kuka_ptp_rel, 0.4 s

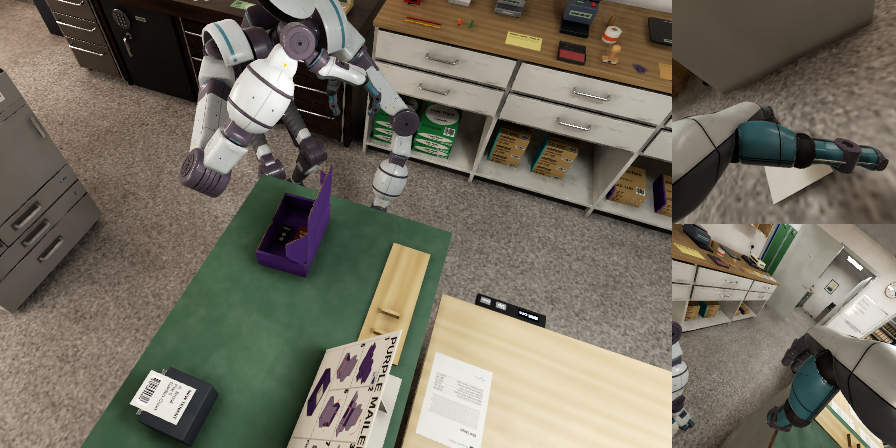R joints 119 33 -37 123 80 -96 25, 622 -20 1085, 16 9 -98, 59 79 17, 80, tips 21 8 153, 30 108 154, 6 108 155. L joints 82 29 -121 62 -15 -13 98, 548 194 50, -15 10 -98, -79 59 18, 109, tips 125 9 109, 33 -96 128, 6 -146 142. Torso joints 213. Base. Camera 1420 -618 1879, -49 34 -81, 54 84 3

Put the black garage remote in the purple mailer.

R: GRIP(80.2)
L: GRIP(113.9)
L: SET_thumb({thumb_x -7.1, thumb_y 4.2, thumb_z 6.5})
L: SET_middle({middle_x 0.0, middle_y -2.1, middle_z 0.1})
